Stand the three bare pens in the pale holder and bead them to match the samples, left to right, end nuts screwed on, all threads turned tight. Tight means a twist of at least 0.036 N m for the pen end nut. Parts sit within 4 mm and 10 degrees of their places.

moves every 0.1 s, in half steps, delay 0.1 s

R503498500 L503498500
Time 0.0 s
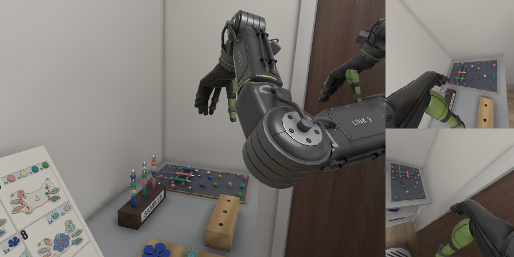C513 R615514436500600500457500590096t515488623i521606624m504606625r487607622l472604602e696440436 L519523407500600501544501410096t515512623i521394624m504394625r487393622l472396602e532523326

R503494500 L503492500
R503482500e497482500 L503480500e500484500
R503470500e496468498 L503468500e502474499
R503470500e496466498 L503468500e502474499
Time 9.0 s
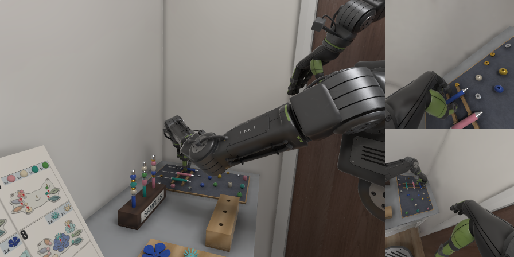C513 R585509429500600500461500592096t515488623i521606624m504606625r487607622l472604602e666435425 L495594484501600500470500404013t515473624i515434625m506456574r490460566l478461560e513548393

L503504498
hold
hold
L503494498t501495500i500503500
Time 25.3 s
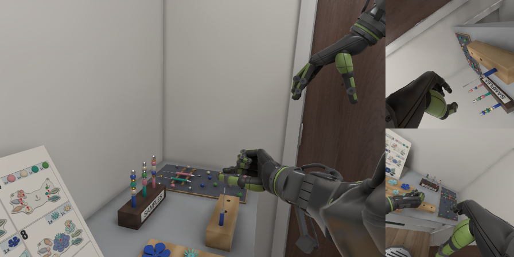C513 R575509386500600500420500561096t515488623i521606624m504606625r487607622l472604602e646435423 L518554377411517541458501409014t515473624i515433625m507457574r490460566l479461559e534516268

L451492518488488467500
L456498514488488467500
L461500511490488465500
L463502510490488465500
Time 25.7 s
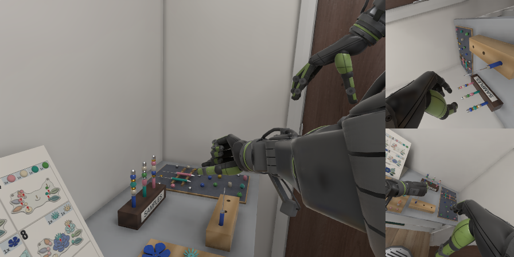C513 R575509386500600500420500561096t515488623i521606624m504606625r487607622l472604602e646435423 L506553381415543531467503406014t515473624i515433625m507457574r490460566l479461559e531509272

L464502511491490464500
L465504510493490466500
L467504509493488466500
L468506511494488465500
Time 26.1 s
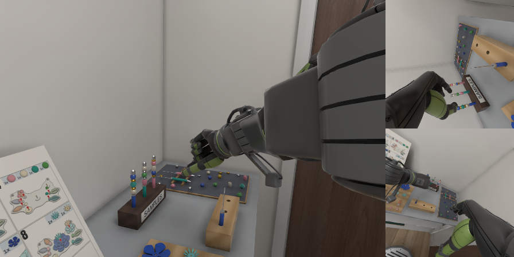C513 R575509386500600500420500561096t515488623i521606624m504606625r487607622l472604602e646435423 L499554383425563523475504403014t515473624i515433625m507457574r490460566l479461559e528502278

L468506511494488465500
L470506509494488465500e489480535
L471506508497488465500e491486531
L473510507499488464500e491490531
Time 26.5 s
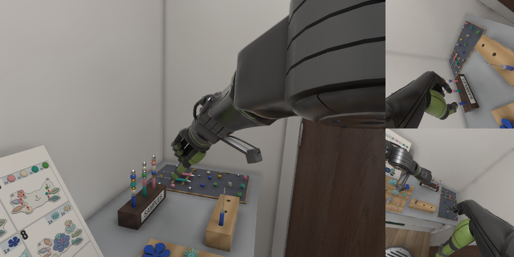C513 R575509386500600500420500561096t515488623i521606624m504606625r487607622l472604602e646435423 L490557385445583512486505401014t515473624i515433625m507457574r490460566l479461559e526495285

L473506507500488466500
L480504507500490473500
L487502507500494480500
hold
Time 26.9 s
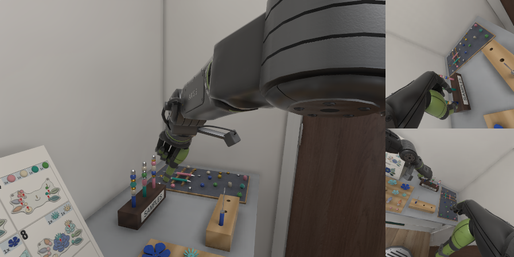C513 R575509386500600500420500561096t515488623i521606624m504606625r487607622l472604602e646435423 L485559386464593508495507400014t515473624i515433625m507457574r490460566l479461559e524494291

L501498502500498497500
hold
hold
B500500499
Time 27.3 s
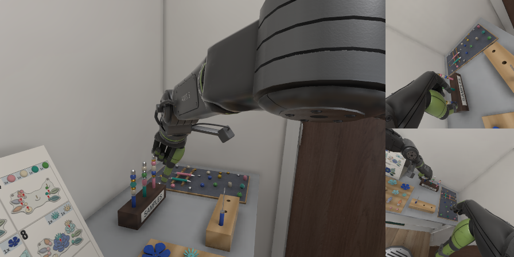C513 R575509386500600500420500561096t515488623i521606624m504606625r487607622l472604602e646435423 L484559387471595508497507400014t515473624i515433625m507457574r490460566l479461559e523495293

B502500491
B506499475
B510498459
L502500506 B514497446
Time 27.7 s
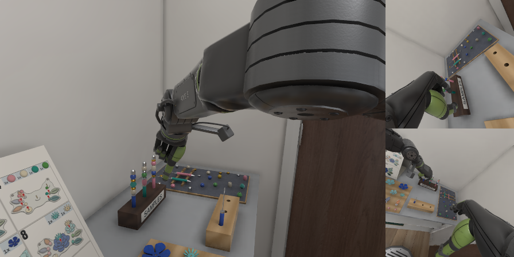C513 R576509388500600501423499563096t515488623i521606624m504606625r487607622l472604602e648435423 L485559392471595509494508400014t515473624i515433625m507457574r490460566l479461559e521496297

B516497438
B516496434
B515496437
B513497445
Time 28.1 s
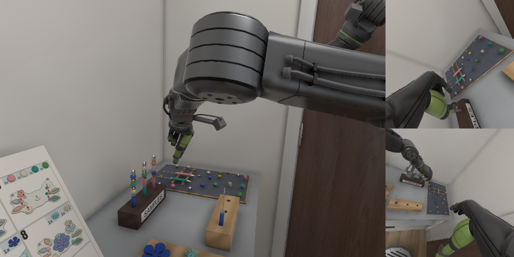C513 R579509406500600500435500576096t515488623i521606624m504606625r487607622l472604602e657435426 L490560426473595514476507403014t515473624i515433625m507457574r490460566l479461559e509495325

B510498457
B507499472
hold
hold
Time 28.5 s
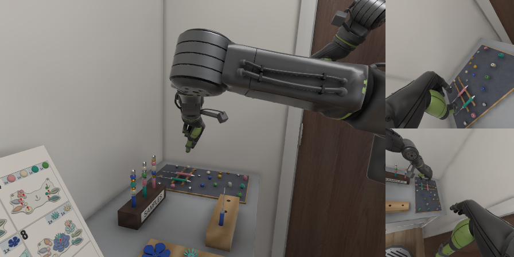C513 R584509417500600500446500584096t515488623i521606624m504606625r487607622l472604602e664435426 L499560449475595517463507407014t515473624i515433625m507457574r490460566l479461559e503495346

hold
hold
hold
hold
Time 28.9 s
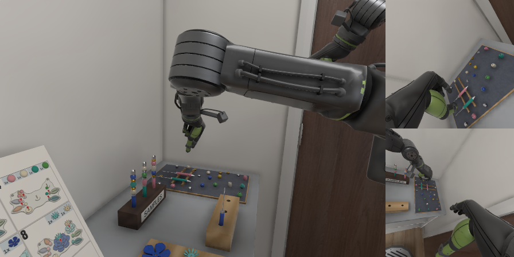C513 R584509416500600500446500584096t515488623i521606624m504606625r487607622l472604602e664435426 L499560448475595518463508407014t515473624i515433625m507457574r490460566l479461559e503495346

hold
hold
hold
L489526508493496490500
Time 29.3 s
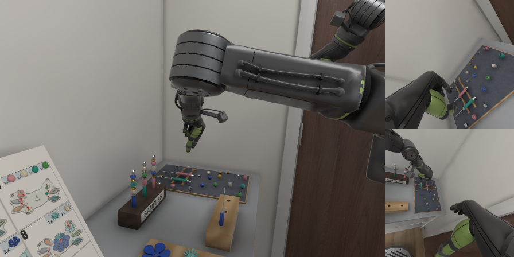C513 R584509417500600500446500584096t515488623i521606624m504606625r487607622l472604602e664435427 L499560449475595517463507407014t515473624i515433625m507457574r490460566l479461559e503496347

L472558520486494481500
L466580527484492475500
L464586529483492473500
L472574520485492476500
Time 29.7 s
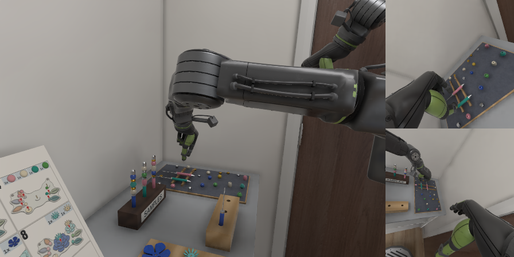C513 R584509417500600500446500584096t515488623i521606624m504606625r487607622l472604602e664435427 L494571452487599508468504405014t515473624i515433625m507457574r490460566l479461559e504504356

L482550513491494484500
L494522505497496492500
L500504500
hold
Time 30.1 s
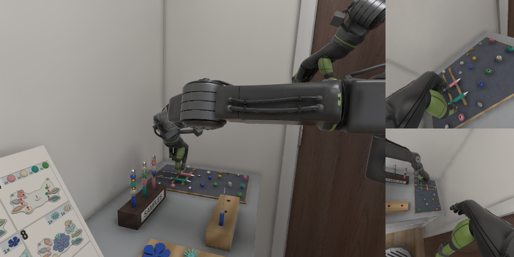C513 R584509417500600500446500584096t515488623i521606624m504606625r487607622l472604602e664435426 L490584455501600500472500404014t515473624i515433625m507457574r490460566l479461559e507514366

hold
hold
hold
hold
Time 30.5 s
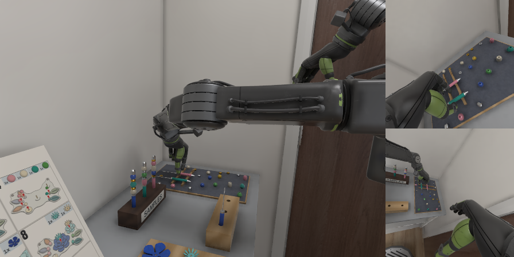C513 R584509417500600500446500584096t515488623i521606624m504606625r487607622l472604602e664435426 L489583455500600500472500404014t515473624i515433625m507457574r490460566l479461559e507514366

hold
R504498499 L503496498
hold
L499512506
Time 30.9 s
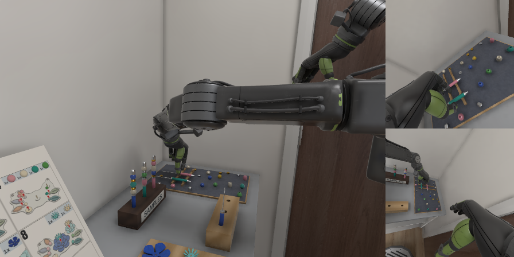C513 R584509417500600500446500584096t515488623i521606624m504606625r487607622l472604602e664435426 L489583455500600500472500404014t515473624i515433625m507457574r490460566l479461559e507514366

L492540516500502500500e518530539
L490552517
L497540510
L501524502
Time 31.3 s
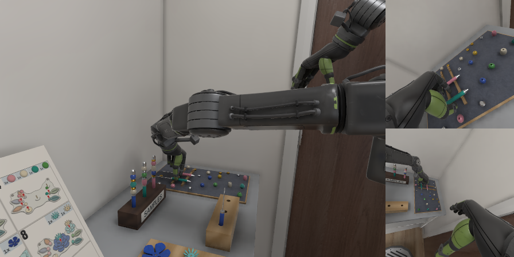C513 R584509417500600500446500584096t515488623i521606624m504606625r487607622l472604602e664435427 L487591457501600500471500404014t515473624i515433625m507457574r490460566l479461559e510520372

L503514498
L503506498
hold
hold
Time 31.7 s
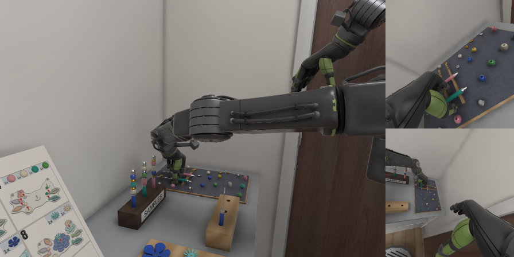C513 R584509417500600500446500584096t515488623i521606624m504606625r487607622l472604602e664435426 L487595458500600500471500404014t515473624i515433625m507457574r490460566l479461559e511523373

hold
L503494498t500496500i500504500
L503488498
Lt500496500i500504500
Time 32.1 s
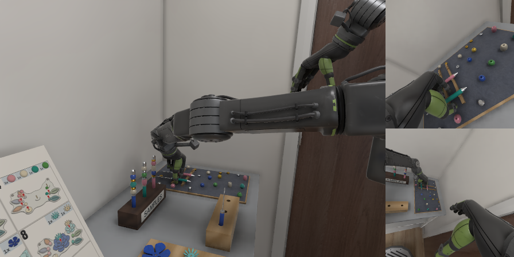C513 R584509417500600500446500584096t515488623i521606624m504606625r487607622l472604602e664435427 L487595458500600500471500404011t515471624i515434625m507457574r490460566l479461559e511522373

L504492499t500496500i500504500
Li500504500
Lt500496500i501504500
Lt500496500i501504500
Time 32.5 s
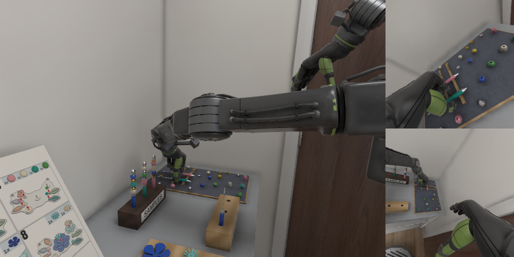C513 R584509417500600500446500584096t515488623i521606624m504606625r487607622l472604602e664435427 L487594458500600500471500404005t515467624i515439625m507456574r490460566l479461559e510522373

Lt500496500i501504500
Lt500496500i500504500
Lt500497499i500503499r500500499
L503490498t501493497i501507497m500500497r500500497l500499498
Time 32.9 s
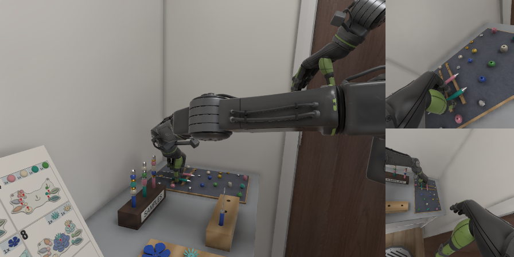C513 R584509417500600500446500584096t515488623i521606624m504606625r487607622l472604602e664435427 L487594458500600500471500404001t515465625i516442626m507456574r490460566l479461559e510522373

L502480499t500492497i501508497l501500497
L502464499t500491497i501509497m500500497r500500497l501499497
L504454499500500503500m500500497r500500497l501499498
L508464497502502513500t501492498m500500497r500500497l500500498
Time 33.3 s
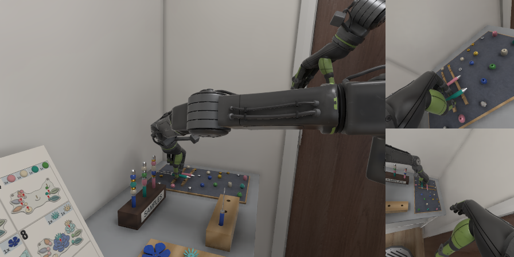C513 R584509417500600500446500584096t515488623i521606624m504606625r487607622l472604602e664435427 L487590458500600500471500404000t515464624i516442625m507456571r490460563l479461557e510519372

L514478495506504523500m500500497r500500497l500500498e486462471
L516486491509504530500
L517486490510504535500m500500497r500499497l500499498
L519484492510504535500
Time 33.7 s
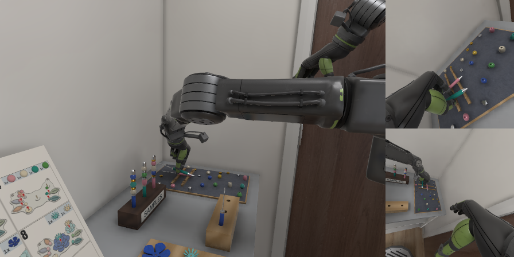C513 R584509417500600500446500584096t515488623i521606624m504606625r487607622l472604602e664435426 L489584457482598505469500405000t515464624i516443625m507456568r490460560l479460554e506511366

L520484493512504533500e498454487
L519486492511504529500m500500497r499499498l500499498e499464488
L517488493509504526500e498484487
L517488493509504526500e492514476
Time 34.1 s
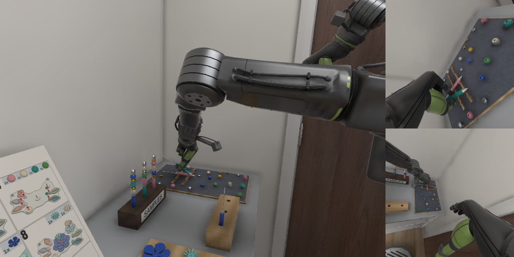C513 R584509417500600500446500584096t515488623i521606624m504606625r487607622l472604602e664435427 L492581456460590514466500406000t515464624i516443625m507456564r490458557l478459552e505501362

L520486493510504527500e488542459
L520482493513504532500
L519480492515504534500
L521478492516504535500
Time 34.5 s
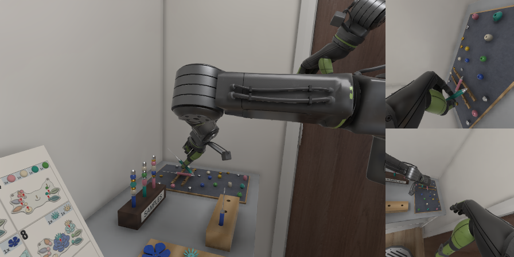C513 R584509417500600500446500584096t515488623i521606624m504606625r487607622l472604602e664435427 L495578454442578523463500407000t515464624i516443625m507456563r490458556l478458551e503508354

L526478491514506537500
L525476490514506537500
L526474488515504534500
L528474487515504534500
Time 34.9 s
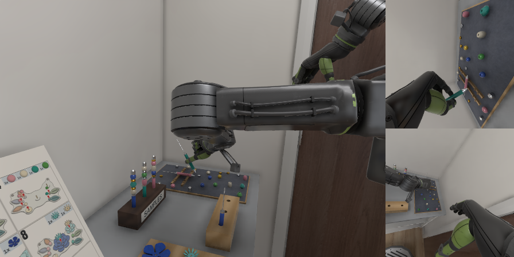C513 R584509417500600500446500584096t515488623i521606624m504606625r487607622l472604602e664435427 L499573452425558532460500408000t515464624i516443625m507456563r490458556l478458551e503515349

L532470487516504535500
L535468484517504534500
L543462481516506533500
L550460476515506534500e503510500
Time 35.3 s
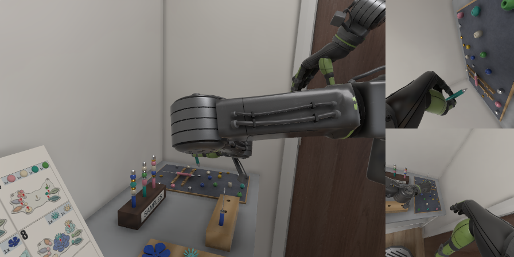C513 R584509417500600500446500584096t515488623i521606624m504606625r487607622l472604602e664435427 L504567450415536539458500409000t515464624i516443625m507456563r490458556l478458551e503520346

L568472468513504532500e504518509
L585486461513502528500e508534519
L594500456510502517500e513540528
L594508456506500508500
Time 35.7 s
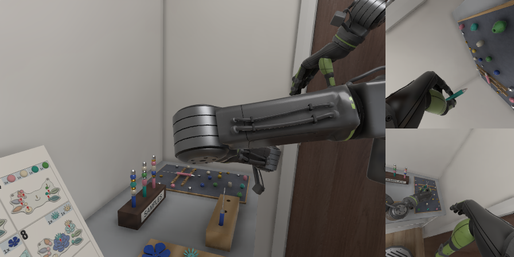C513 R584509417500600500446500584096t515488623i521606624m504606625r487607622l472604602e664435427 L520560442411510545455500411000t515464624i516443625m507456563r490458556l478458551e504525348

L580510464
L557508473
L529506486498500501500
hold
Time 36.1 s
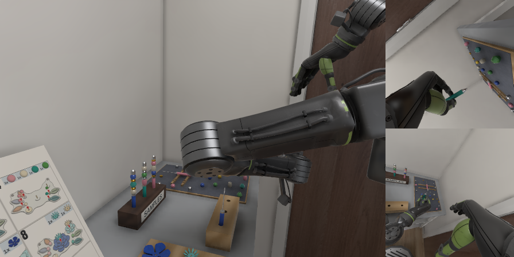C513 R584509417500600500446500584096t515488623i521606624m504606625r487607622l472604602e664435427 L535562435411507545454500411000t515464624i516443625m507456563r490458556l478458551e507533353

L503498500
hold
hold
Lt502491498i501508498m500499499r500499499
B499500504
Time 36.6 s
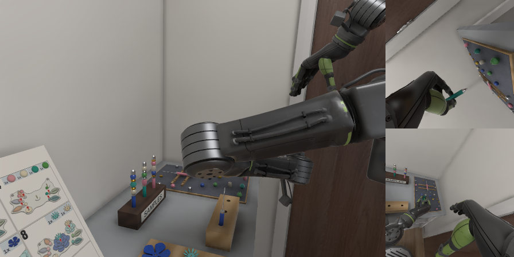C513 R584509417500600500446500584096t515488623i521606624m504606625r487607622l472604602e663435427 L536563435411507545454500411000t515464624i516443625m507456563r490458556l478458551e507534354

B498498516
B496496533
B494495549
B493494559
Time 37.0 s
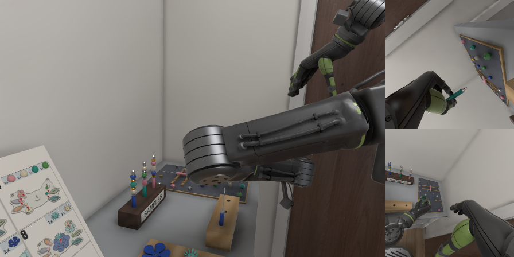C513 R582509413500600500440500580096t515488623i521606624m504606625r487607622l472604602e661435428 L532563428408507539461500408000t515463625i516442626m507455562r490457556l478458551e509534347

B492494564
B492494564
B493494559
B494495549
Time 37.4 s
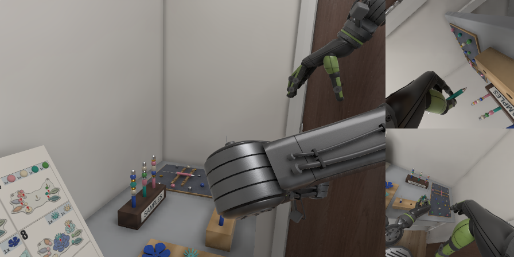C513 R577509401500600500426500567096t515488623i521606624m504606625r487607622l472604602e652435431 L526563405402507521479500402000t515463625i516442626m507455562r490457556l478458551e518534323

B495497534
B498498517
hold
hold
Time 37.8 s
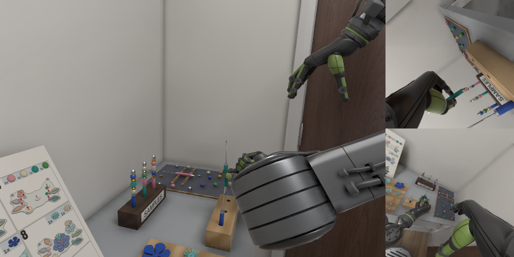C513 R576509395500600500421500561096t515488623i521606624m504606625r487607622l472604602e647435432 L524562395401507512488500401000t515463625i516442626m507455562r490457556l478458551e525534310

hold
hold
hold
hold
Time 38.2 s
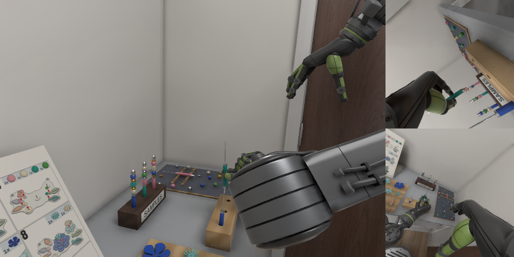C513 R575509396500600500421500561096t515488623i521606624m504606625r487607622l472604602e647435432 L524563396401507512488500401000t515463625i516442626m507455562r490457556l478458551e525534310

hold
hold
L503534500
L502564499
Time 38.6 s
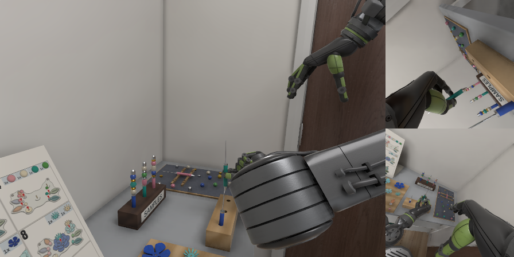C513 R576509396500600500421500561096t515488623i521606624m504606625r487607622l472604602e647435432 L524563396401507512487500401000t515463625i516442626m507455562r490457556l478458551e525534310

L502548499
hold
hold
Lt500492497
L503498500
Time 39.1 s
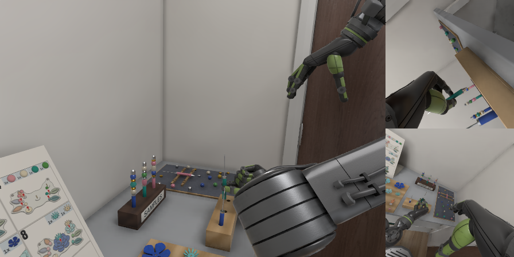C513 R576509396500600500421500561096t515488623i521606624m504606625r487607622l472604602e647435432 L524572396401507512488500401000t515463625i516442626m507455562r490457556l478458551e527538310

hold
hold
hold
L506512495504500512500
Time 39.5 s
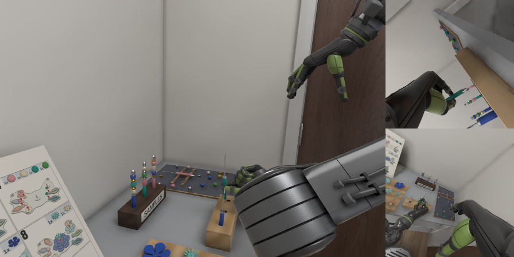C513 R576509396500600500421500561096t515488623i521606624m504606625r487607622l472604602e647435432 L524572396401507512487500401000t515464624i516442626m507455562r490457556l478458551e527538310

L510524490508498521500e509526513
L510526493506500515500
L506518498
L503516500
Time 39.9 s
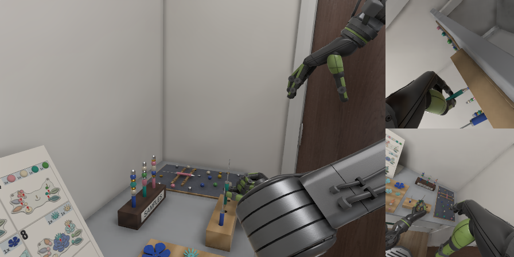C513 R576509396500600500421500561096t515488623i521606624m504606625r487607622l472604602e647435432 L525576394401497512488502401000t515464624i516442626m507455562r490457556l478458551e528542312

L502514499
hold
L503500500
hold
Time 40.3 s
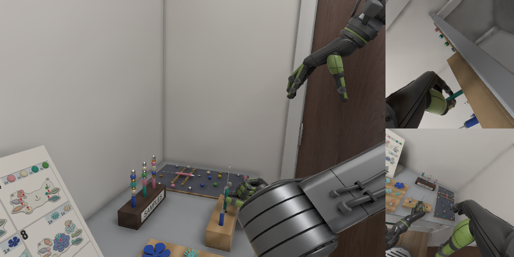C513 R576509396500600500421500561096t515488623i521606624m504606625r487607622l472604602e647435432 L525579394401497513487502401000t515464624i516442626m507455562r490457556l478458551e529544312

hold
L503506500
L503516500
L503524500
L503526500
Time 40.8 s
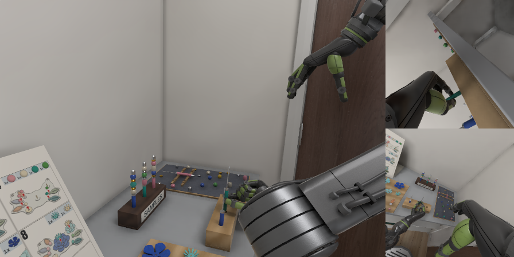C513 R576509396500600500421500561096t515488623i521606624m504606625r487607622l472604602e647435432 L525581394401497512487502401000t515464624i516442626m507455562r490457556l478458551e529545313

L503524500
L503520500
hold
L503502500
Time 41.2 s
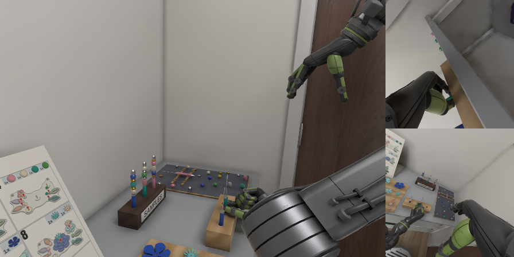C513 R576509396500600500421500561096t515488623i521606624m504606625r487607622l472604602e647435432 L525587394401497513487502401000t515464624i516442626m507455562r490457556l478458551e531548313

hold
hold
Lt501494499i501507498
Lt500498499i500502499
Lt500501500i500499500
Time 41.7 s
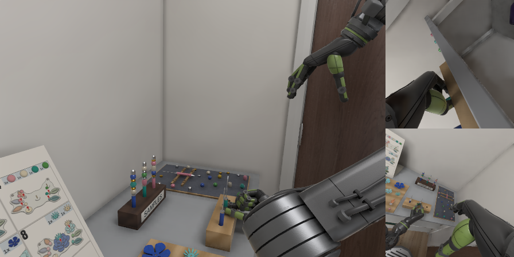C513 R576509396500600500421500561096t515488623i521606624m504606625r487607622l472604602e647435432 L525587394401497513487502401000t515464624i516442626m507455562r490457556l478458551e531548314

Lt500503500i500497500
Lt500505500i499495500
Lt500509500i499490500m500501505r500500503l501502502
Lt500507500i499493500m500501504r500501503l501503503
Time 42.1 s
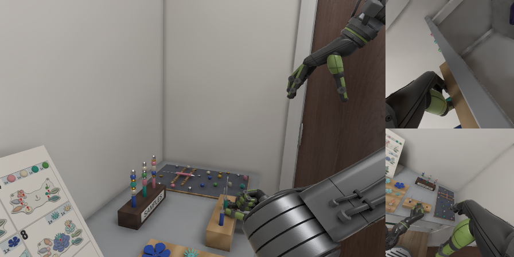C513 R576509396500600500421500561096t515488623i521606624m504606625r487607622l472604602e647435432 L525587394401497513487502401005t514467624i516440626m507455562r490457556l478458551e531548314

Lm499501508r500502507l500502505
Lm499500505r500501503
Lm500500503r500500502l500500503
Li500501500m500500502r500500502
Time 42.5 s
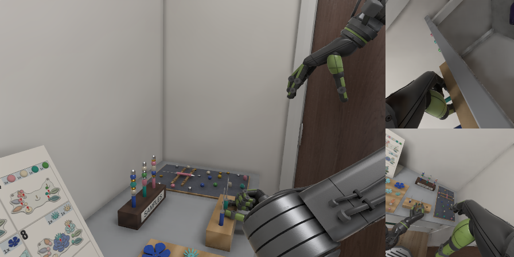C513 R576509396500600500421500561096t515488623i521606624m504606625r487607622l472604602e647435432 L525587394401497513487502401014t514473624i515432626m506457569r490459561l478461555e531548314

Lm500500502l501500502
Lm500500502r500500502
L510498500m500500502r500500502l501500502
L519496499m500500502r500500502e500504510
L532488497m500500502l500500501
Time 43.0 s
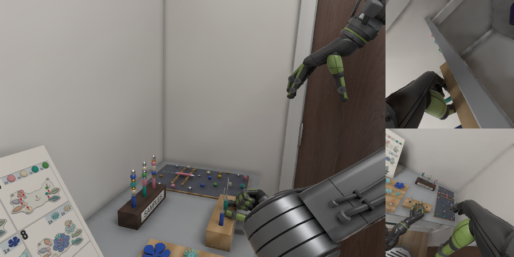C513 R576509396500600500421500561096t515488623i521606624m504606625r487607622l472604602e647435432 L526587394401497513487502401014t514474624i515433626m506457573r490459564l479461559e531548314

L541474495r500501501
L538454495499498496500
L528438497500498493500
L516438498499500491500e488474497
